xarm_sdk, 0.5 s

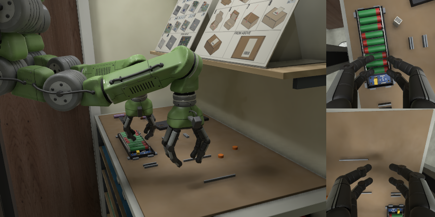R 464 -347 944, -1 0 -100, -100 0 1, 39, tips 19 -28 146, 18 28 146, -18 27 147, -18 -28 147. L 408 -50 927, 4 30 -95, 98 -17 -2, 29, tips 18 23 146, 18 -22 147, -18 -23 147, -18 23 146. Base. Camera 183 -1042 1279, 29 92 -25, 95 -32 -5
right.set_servo_cartesian([463.9, -346.6, 944.0, 179.6, 0.0, -90.3])
right.set_gripper_position(263)
right.move_thumb(18.5, -27.6, 146.4)
right.move_index(18.4, 27.5, 146.3)
right.move_middle(-18.4, 27.4, 146.6)
right.move_ring(-18.4, -27.6, 146.7)
left.set_servo_cartesian([408.2, -50.4, 927.1, -179.1, -17.3, 79.7])
left.set_gripper_position(198)
left.move_thumb(18.3, 22.9, 146.3)
left.move_index(18.4, -22.5, 146.7)
left.move_middle(-18.4, -22.6, 146.5)
left.move_ring(-18.4, 22.7, 146.4)
base.move(0.0, 0.0, 0.0)

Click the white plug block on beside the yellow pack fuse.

right.set_servo_cartesian([464.1, -346.0, 944.4, 179.6, -0.1, -90.3])
right.set_gripper_position(267)
right.move_thumb(18.5, -27.8, 146.4)
right.move_index(18.4, 27.8, 146.3)
right.move_middle(-18.4, 27.8, 146.6)
right.move_ring(-18.4, -28.2, 146.6)
left.set_servo_cartesian([474.7, 56.6, 929.4, -179.9, -15.1, 49.8])
left.set_gripper_position(199)
left.move_thumb(18.3, 23.1, 146.3)
left.move_index(18.4, -22.6, 146.6)
left.move_middle(-18.4, -23.3, 146.5)
left.move_ring(-18.4, 22.5, 146.3)
base.move(0.1, -0.2, 0.0)
